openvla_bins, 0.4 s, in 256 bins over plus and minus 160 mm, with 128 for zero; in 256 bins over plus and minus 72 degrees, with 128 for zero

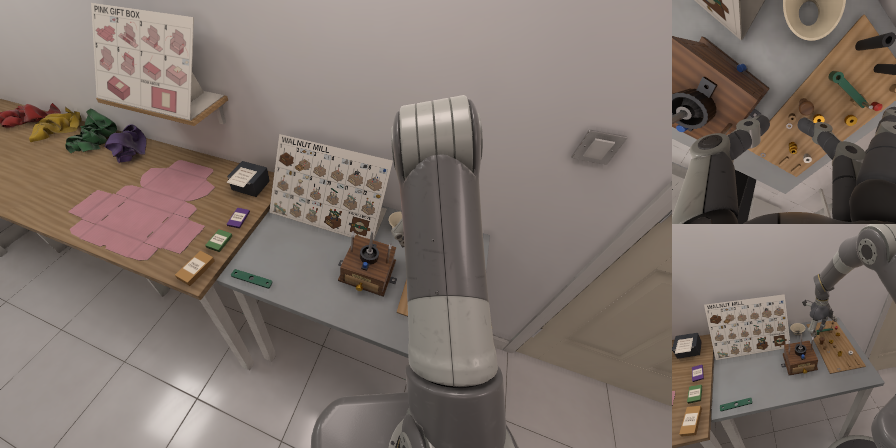R 242 47 987, 1 67 74, 97 -19 16, 38, tips 0 -32 176, 30 125 157, 0 29 179, -30 124 157. Base. Camera 900, 0 -67 -74

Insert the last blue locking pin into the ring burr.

93 113 142 128 135 136 64 128 128 128 128 128 128 128 128 128 128 128 128 128 128 128
